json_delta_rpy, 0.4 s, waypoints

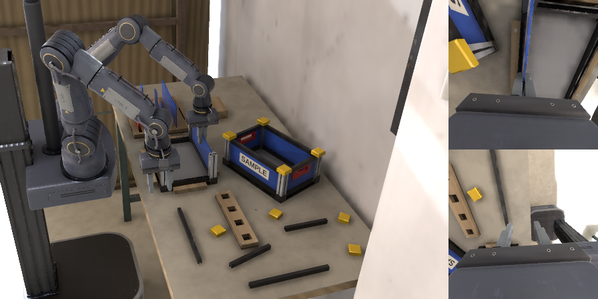R 260 -423 146, 0 1 -100, -100 0 0, 45. L 493 -88 75, 0 0 -100, -100 1 0, 3. Base. Camera 6 -1636 1086, 29 79 -54, 95 -32 4

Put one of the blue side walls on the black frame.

{"right": {"position": {"x": 0.0, "y": 0.1, "z": 0.0}}, "left": {"position": {"x": -0.1, "y": -0.8, "z": -5.2}, "rotation": {"roll": 0.1, "pitch": 0.0, "yaw": 0.0}, "grip": 0.24}, "base": {"forward": -0.1, "left": -0.1, "turn_left": 0.0}}
